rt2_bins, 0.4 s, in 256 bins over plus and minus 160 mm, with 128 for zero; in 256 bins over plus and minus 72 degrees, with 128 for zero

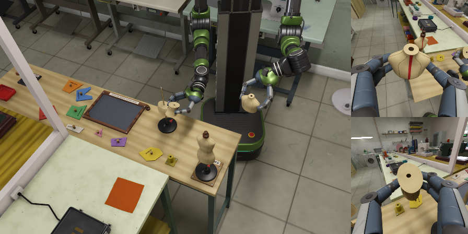R 612 -346 254, 64 -77 -6, -77 -64 0, 32, tips 0 -24 144, 12 25 146, -12 25 146. L 685 -22 375, 65 -56 -52, -65 -76 0, 67, tips 0 42 145, 12 -44 147, -12 -41 146. Base. Camera 1534 -205 1338, -62 -9 -78, -5 100 -8

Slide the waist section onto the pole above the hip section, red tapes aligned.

0 120 108 152 137 122 100 220 128 128 128 128 128 128 128 128 128 128 128 128 128 128 128 149 128 128 128 128 128 128 128 128 128 128 128 128
